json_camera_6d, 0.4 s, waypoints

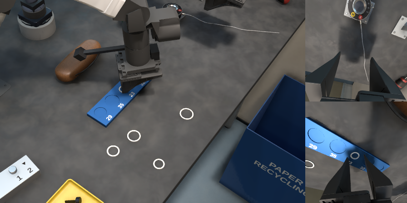R -75 -45 935, 3 57 82, -20 -80 56, 38. L 169 -290 1047, -12 59 80, 48 -67 57, 75. Camera 747, 8 -61 -79
{"right": {"position": [-0.075, -0.045, 0.935], "rotation": [-0.980, 0.177, -0.090, -0.197, -0.803, 0.562], "gripper": 0.038}, "left": {"position": [0.169, -0.290, 1.047], "rotation": [-0.867, -0.456, 0.202, 0.483, -0.667, 0.567], "gripper": 0.075}}

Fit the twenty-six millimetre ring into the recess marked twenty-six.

{"right": {"position": [-0.010, 0.047, 0.851], "rotation": [-0.995, -0.040, 0.095, 0.090, -0.795, 0.600], "gripper": 0.038}, "left": {"position": [0.169, -0.290, 1.047], "rotation": [-0.867, -0.456, 0.202, 0.483, -0.667, 0.567], "gripper": 0.075}}
